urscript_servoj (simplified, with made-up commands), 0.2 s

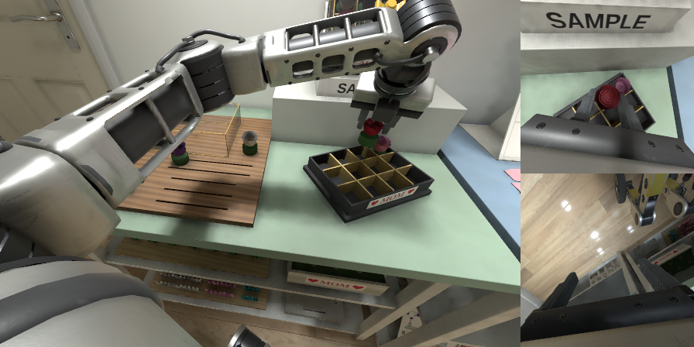R joints 133 105 -105 141 -75 115 -139, 221 -360 93, 0 0 -100, 0 100 0, 110. L joints 93 17 -79 82 -117 92 69, 578 53 119, 50 6 -87, 12 -99 0, 39. Torso joints 226. Base. Head 32 42. Camera 111 44 345, 62 39 -68, 53 -85 0
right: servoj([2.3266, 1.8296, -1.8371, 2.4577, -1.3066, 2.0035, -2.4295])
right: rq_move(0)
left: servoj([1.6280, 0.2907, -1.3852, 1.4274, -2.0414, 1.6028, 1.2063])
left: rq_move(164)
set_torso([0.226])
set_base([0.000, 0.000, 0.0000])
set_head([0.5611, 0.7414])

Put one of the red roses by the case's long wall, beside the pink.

left: servoj([1.5931, 0.2968, -1.4058, 1.4451, -2.0675, 1.5774, 1.2255])
left: rq_move(187)
